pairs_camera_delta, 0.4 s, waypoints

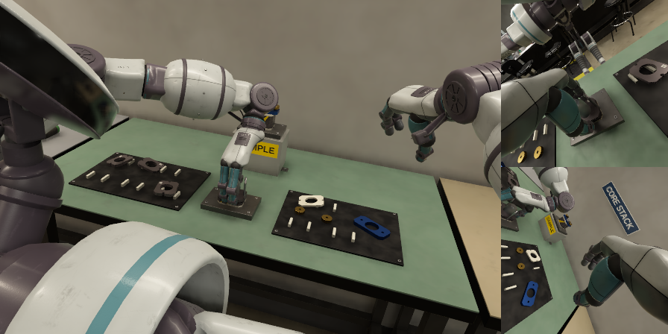R 327 -57 796, 25 55 80, -38 -70 60, 68, tips 21 14 153, 34 102 155, 9 102 155. L -47 64 1012, -9 90 42, 27 -38 88, 51, tips 22 -22 153, 30 -94 155, 6 -94 155. Base. Camera 1412, 9 -89 -44

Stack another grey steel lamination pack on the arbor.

R: position x=+0 y=+0 z=+0 grip=+1 thumb thumb_x=+0 thumb_y=+0 thumb_z=+0 index index_x=+0 index_y=+0 index_z=+0 middle middle_x=+0 middle_y=+0 middle_z=+0 | L: position x=+0 y=-1 z=+0 rotation rx=-0.1 ry=+0.1 rz=+0.1 grip=+2 thumb thumb_x=+0 thumb_y=+1 thumb_z=+0 index index_x=+0 index_y=-1 index_z=+0 middle middle_x=+0 middle_y=-1 middle_z=+0 | base forward=+0 left=+0 turn_left=+0.0
